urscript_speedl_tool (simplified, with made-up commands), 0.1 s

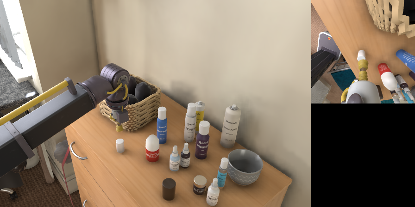R -116 587 719, 0 100 0, 84 0 54, 40. Camera 667, 0 56 83, 100 0 0

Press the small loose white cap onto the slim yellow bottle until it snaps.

speedl(in_tool([0.000, 0.000, 0.000, 0.00, 0.00, 0.00]), a=5)
rq_move(0)
